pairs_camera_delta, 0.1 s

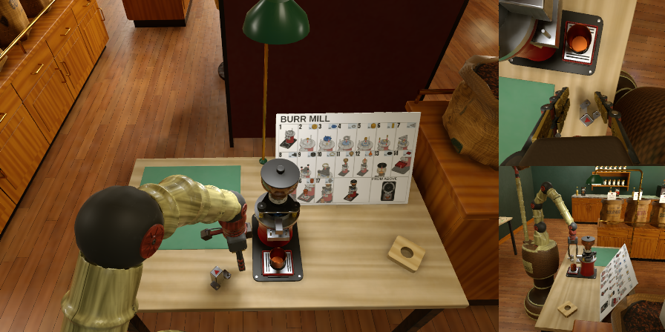R -30 286 1044, 7 66 74, 20 72 -66, 54. Base. Camera 1084, -1 -67 -75

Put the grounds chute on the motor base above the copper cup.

position x=-27 y=+4 z=-3 rotation rx=+0.6 ry=+11.9 rz=+12.8 | base forward=+0 left=+0 turn_left=+0.0
